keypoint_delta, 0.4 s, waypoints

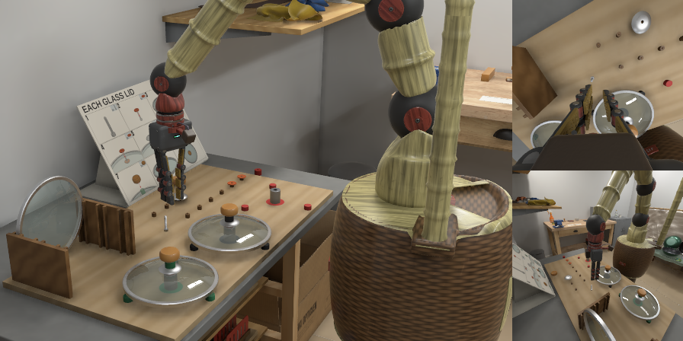R -194 653 1510, 1 100 0, 77 0 64, 22. Base. Camera 772, 0 37 93, 100 -1 0

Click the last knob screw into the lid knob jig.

R474528506511501492486501512 B500500500
